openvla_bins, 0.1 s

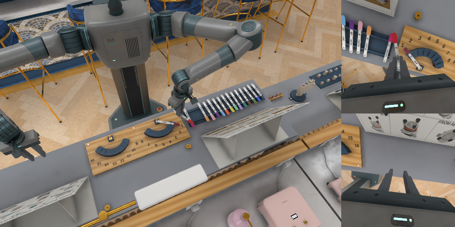R -589 188 1006, -1 54 84, -92 34 -22, 38. L 46 -4 1179, 0 53 85, -65 65 -40, 11. Base. Camera 1067, 1 -53 -85

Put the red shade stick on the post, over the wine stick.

128 128 128 128 128 128 75 116 134 126 128 123 120 0 128 128 128
